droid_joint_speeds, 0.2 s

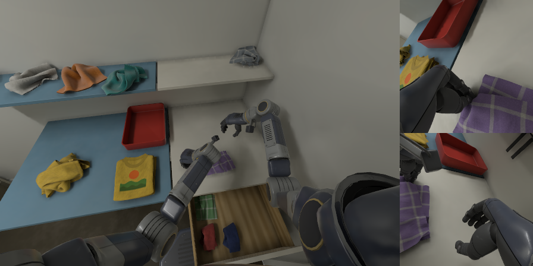R joints 33 34 -22 71 47 -83 -58, 557 -250 876, 0 5 -100, 65 76 3, 40, tips 15 19 124, 21 74 125, 4 74 125, -12 75 121, -28 76 109. L joints -52 31 13 56 -41 -86 92, 474 -38 777, -2 -3 -100, -67 -74 4, 0, tips 13 -46 123, 22 -50 126, 4 -50 127, -13 -47 122, -28 -49 110. Torso joints 637. Base. Head -10 52. Camera 112 -19 1491, 60 -10 -79, -17 -98 0

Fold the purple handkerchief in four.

[0.00, 0.00, 0.00, 0.00, 0.00, 0.00, 0.00, 0.59, 0.000, 0.000, 0.000, 0.000, 0.000, 0.000, 0.000, 0.000, 0.000, 0.000, 0.000, 0.000, 0.000, 0.000, 0.000, 0.00, 0.00, 0.00, 0.04, 0.00, -0.03, -0.03, 1.00, 0.000, 0.000, 0.000, 0.000, 0.000, 0.000, 0.000, 0.000, 0.000, 0.000, 0.000, 0.000, 0.000, 0.000, 0.000, 0.000, 0.000, 0.000, 0.00, 0.00, 0.00]
